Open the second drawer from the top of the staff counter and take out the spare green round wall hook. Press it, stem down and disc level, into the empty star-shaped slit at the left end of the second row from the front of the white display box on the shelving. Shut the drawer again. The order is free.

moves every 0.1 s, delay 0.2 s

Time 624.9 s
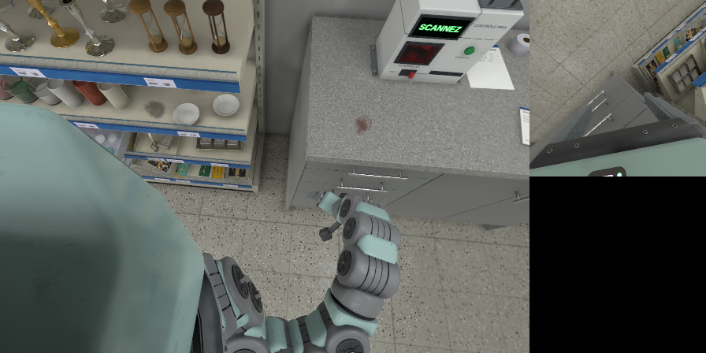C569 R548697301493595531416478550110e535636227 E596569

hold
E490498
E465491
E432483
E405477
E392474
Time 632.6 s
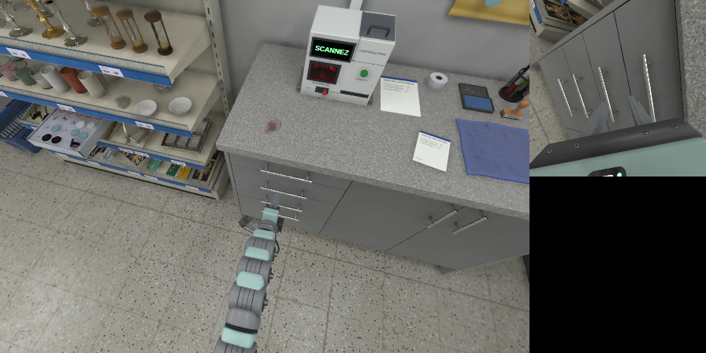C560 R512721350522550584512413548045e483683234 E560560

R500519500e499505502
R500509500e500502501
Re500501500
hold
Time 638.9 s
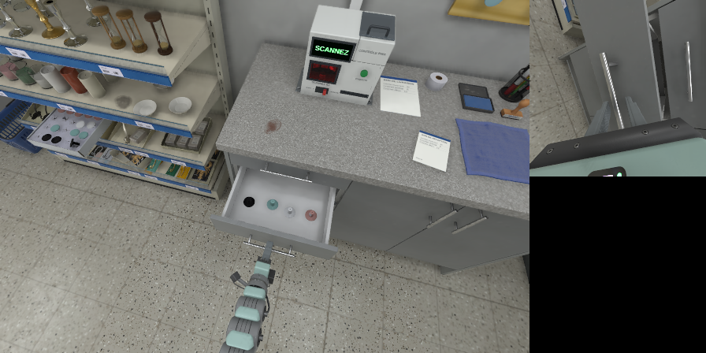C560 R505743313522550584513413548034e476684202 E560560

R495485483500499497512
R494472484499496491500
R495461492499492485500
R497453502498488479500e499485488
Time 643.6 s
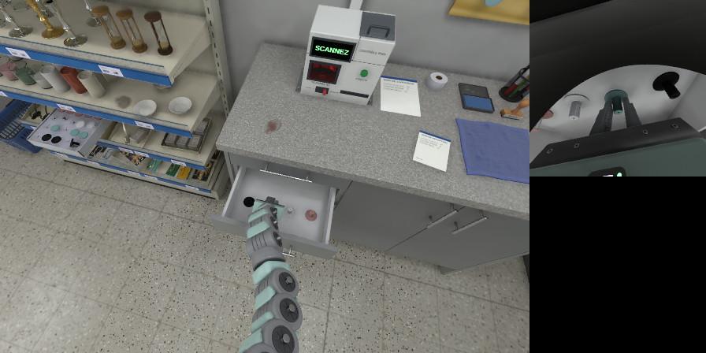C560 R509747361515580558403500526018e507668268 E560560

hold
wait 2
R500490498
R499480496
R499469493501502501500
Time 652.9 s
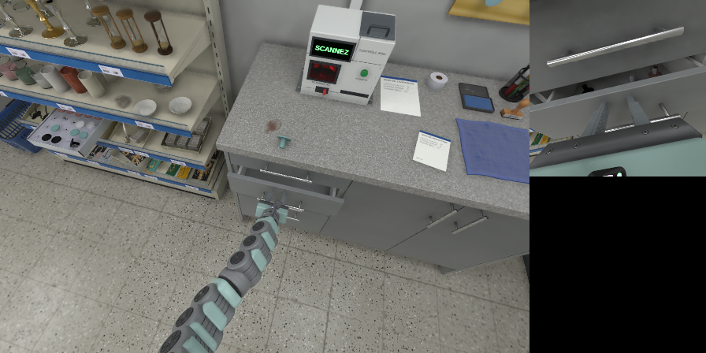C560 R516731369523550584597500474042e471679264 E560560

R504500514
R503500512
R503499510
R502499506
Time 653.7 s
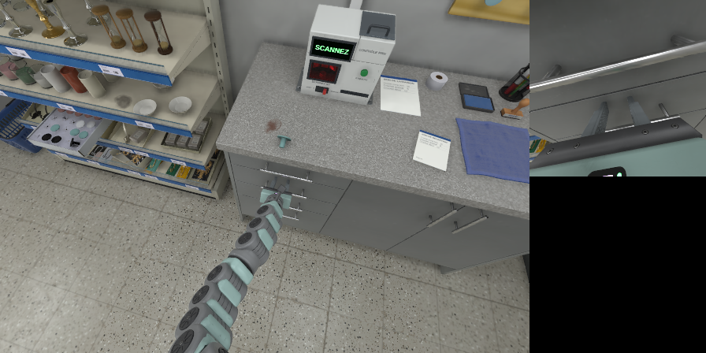C560 R518731379522550584597500474041e476677272 E560560

R492488472e477499477
R490482466502500499500e473500470
R489467469503500499500e470492473
R491451476504500499500e469481483
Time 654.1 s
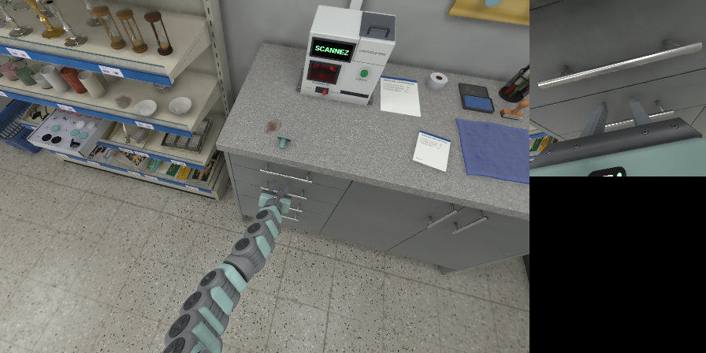C560 R516727370522549584597500474054e467676263 E560560

R494441490504500498500
R497438499504500498500
R499435504504500499500
R498435505503500499500e489468509
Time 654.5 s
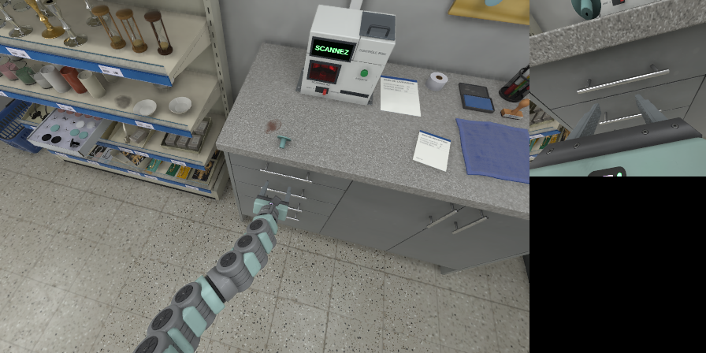C560 R513706362523545586597499474074e456665260 E560560

R497436507e495475507
R498438510500500500500e499475514
R500451518494500502500e504470531
R502462526488500504500e510464548
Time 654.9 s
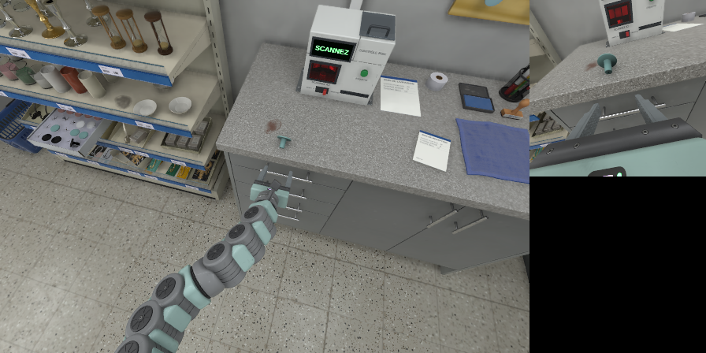C560 R512677364523543587597499474074e453653265 E560560

R504472530484500505500e517461558
R505481530480500506500
R506488527478499506500
R506491522477499507500
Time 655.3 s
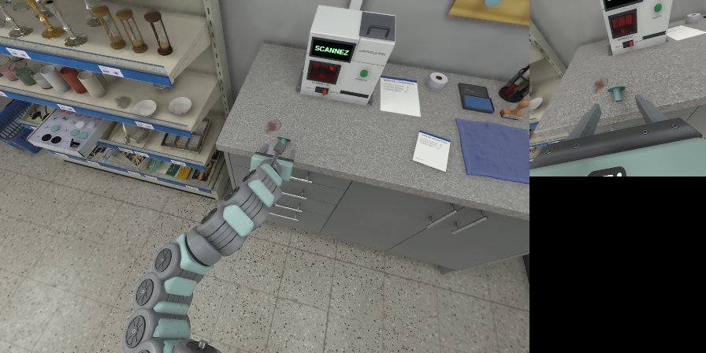C560 R513665375521560577597500474074e459637287 E560560

R505496516476500507500
R504498512476500507500
R503499509477499507500
R502500507480499506500
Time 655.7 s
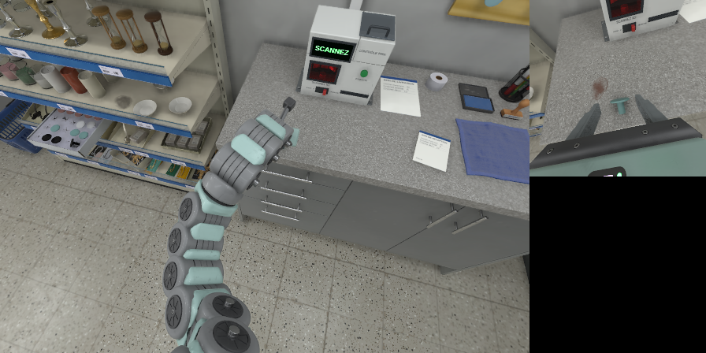C560 R515662384515584552596499473074e476622309 E560560

R501500506483499506500
R499501504484499506500
R501501503485499505500
R501501503486499505500
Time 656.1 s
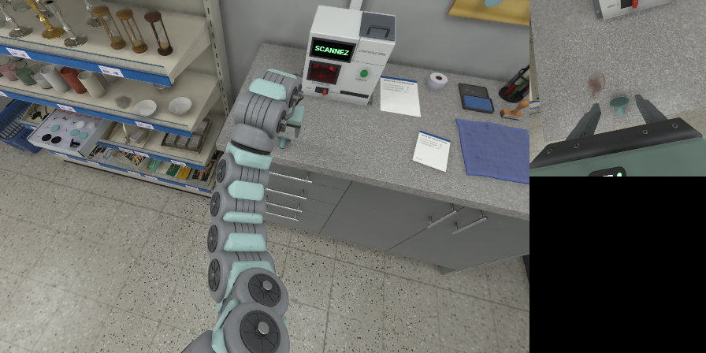C560 R516662387509596526596499473074e497607320 E560560

R499500504489499505500
R499499503492500504500
R498499500496500503500
R498499501499500502500e504492503
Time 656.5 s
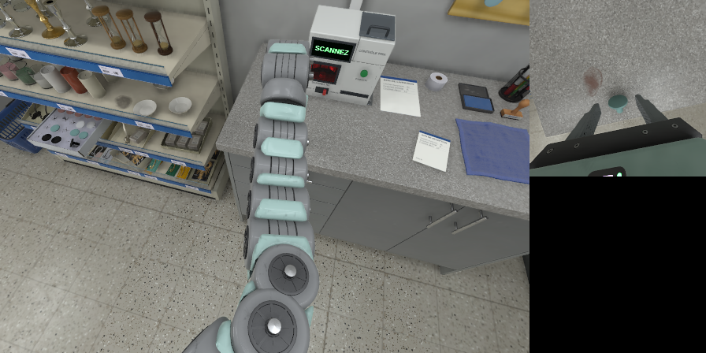C560 R517662388504600507597498474074e510592330 E560560

Re502497501
hold
hold
hold
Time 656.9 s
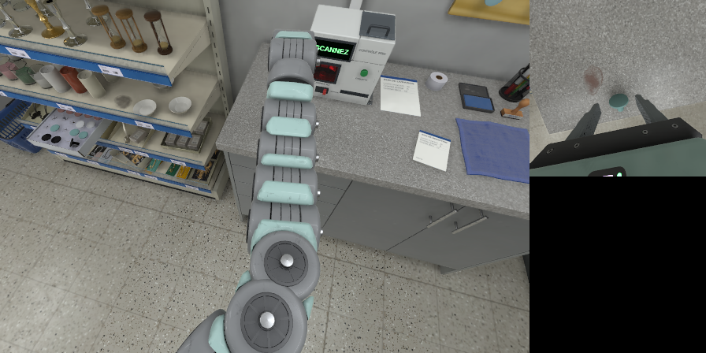C560 R517661389502600505597500474074e511589331 E560560

R501508501500502500490e503496500
R503516501500503500500e506493500
R503518500e505500500
R501518500501502500500e502507498
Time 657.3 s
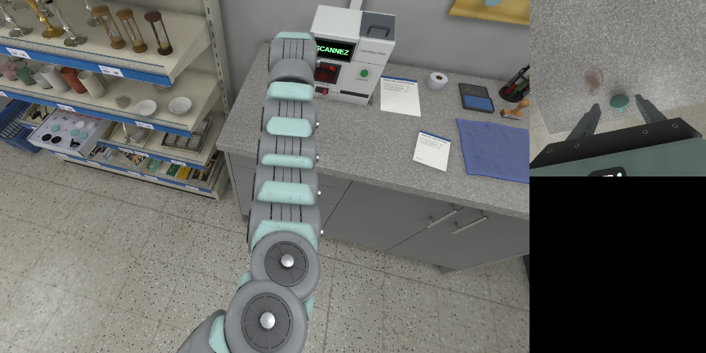C560 R517664389502600504596500472074e512588331 E560560

R499517501e501508499
R500514500e501508499
R500508500e501505500
Re500502500
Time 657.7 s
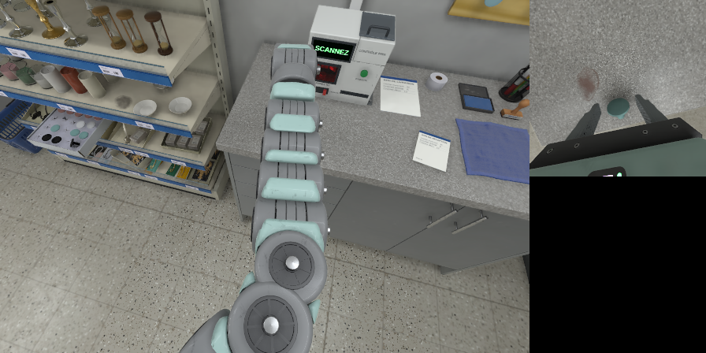C560 R518672389502600505595500470074e512591331 E560560

R501500501500500500460
R500501500500500500460
R499500499500500500460
R500500500500500500490
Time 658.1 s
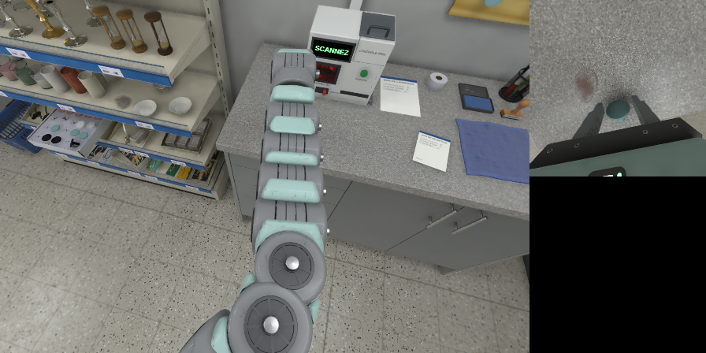C560 R518673389502600505595500470051e512591331 E560560

R500500500500500500490
R500500500500500500490
hold
hold
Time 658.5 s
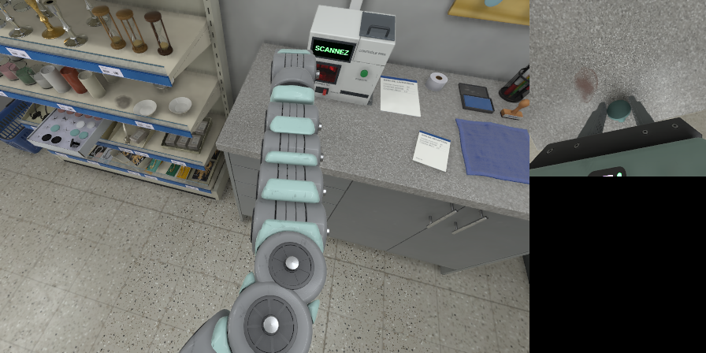C560 R518673389502600505595500470049e512591331 E560560

hold
hold
R499493499502498500500
R498486497505496500500
R495486492508494500500
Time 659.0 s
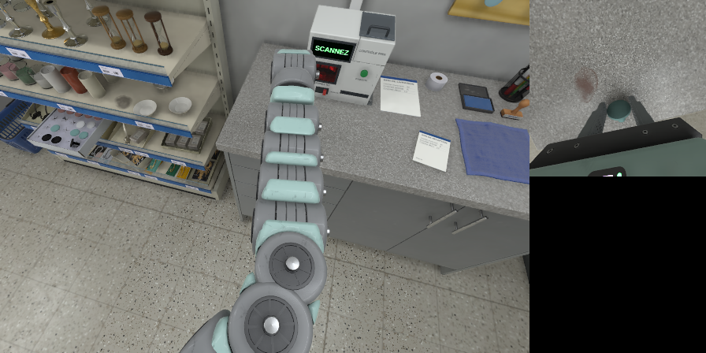C560 R518671389502600508596500472049e513591330 E560560

R490488490511493501500e499520463
R487488495511492501500e485526470
R488491500509494500500e473527483
R492499496505497500500e466527489
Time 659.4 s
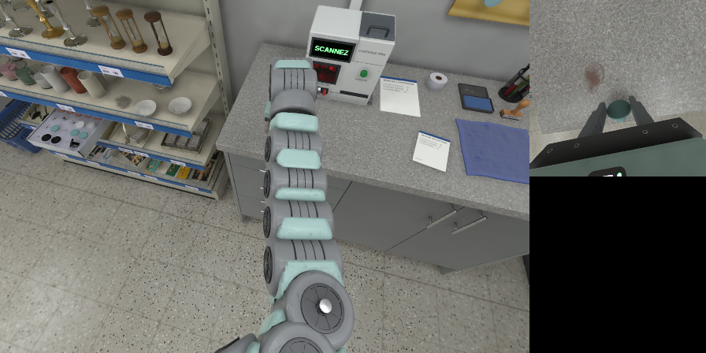C560 R514666386500598521598504481049e511599316 E560560

R494502493504498500500e464524493
R494504493504498500500e465520494
R493504493504497499500e467516495
R492504493504497499500e469513494
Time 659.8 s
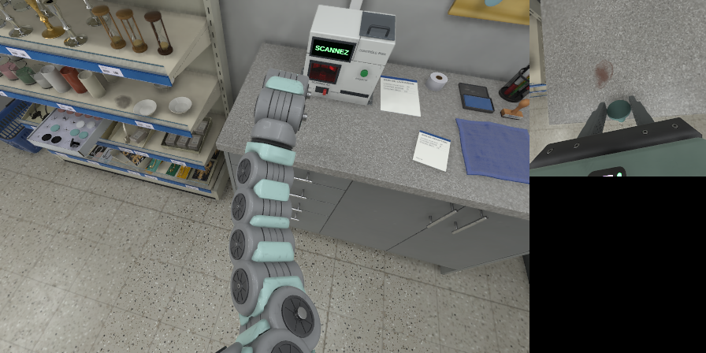C560 R511665384498596529599506486049e497609312 E560560

R491503494504497499500e471511494
R488502493507495499500e466511490
R483503488510493500500e457516484
R479504484512492500500e455516480
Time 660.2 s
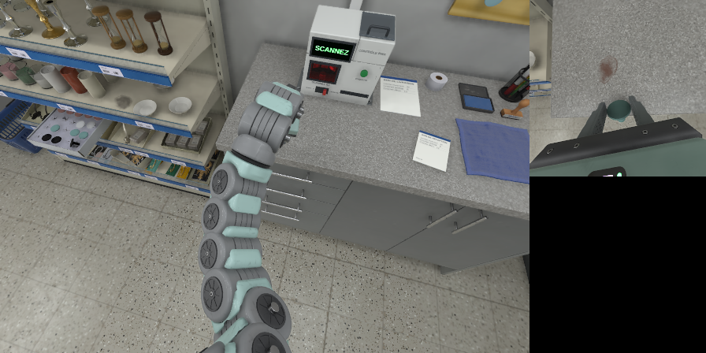C560 R507666381496593537599507492049e484614308 E560560

R476505483514491499500e456515474
R474506481515490499500e460520471
R468511478516490499500e465533466
R462518478516490499500e470548456
